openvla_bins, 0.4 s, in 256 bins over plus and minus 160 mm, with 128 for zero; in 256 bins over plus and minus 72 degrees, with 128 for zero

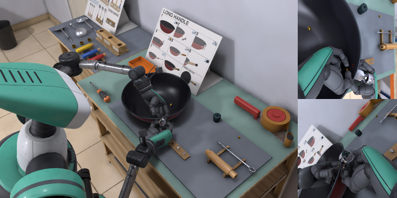R 50 91 1188, -7 -57 82, 100 -1 8, 0, tips 18 36 106, 19 55 108, 7 44 65, -10 43 58, -22 41 53. L 49 87 1187, 10 90 -43, -65 -27 -71, 4, tips 18 -33 106, 21 -60 108, 7 -45 63, -10 -42 56, -22 -42 51. Base. Camera 952, -8 -73 -68

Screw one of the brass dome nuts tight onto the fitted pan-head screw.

128 128 128 128 128 128 0 128 128 128 128 128 128 128 128 128 128 128 128 128 128 128 127 128 128 120 48 166 12 128 128 128 128 128 128 128 128 128 128 128 128 128 128 128 128 128 128
